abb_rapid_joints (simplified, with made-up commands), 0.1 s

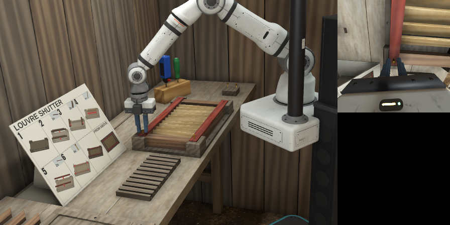R joints -61 47 90 0 43 108, 351 522 77, 0 0 -100, -72 -69 0, 18. Torso joints 529. Base. Camera -1087 1289 769, 79 -49 -36, -55 -83 -7
MoveAbsJ [-61.0,46.9,90.2,-0.3,42.9,107.6], v10, fine, tool0;
g_MoveTo 17.7;
Set_torso [529.5];
Set_base [0.0,0.0,0.0];

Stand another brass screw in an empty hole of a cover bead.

MoveAbsJ [-60.5,44.1,91.0,-0.3,44.8,107.6], v150, fine, tool0;
g_MoveTo 21.7;
